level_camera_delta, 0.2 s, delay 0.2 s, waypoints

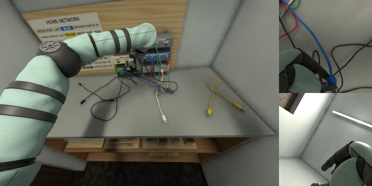R 134 -248 199, -51 -37 78, -30 -77 -56, 16, tips 13 20 104, 12 60 105, 6 36 63. L -98 261 449, -88 42 23, -45 -88 -15, 1, tips 13 -29 104, 13 -49 105, 5 -37 53. Base. Head 17 27. Camera 413, -6 70 71, 100 9 0

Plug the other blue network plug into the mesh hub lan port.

R500500500500500500501t501500500i500500500m500500500 L497480506496537529499t501491497i502508497m500500500 B500500500
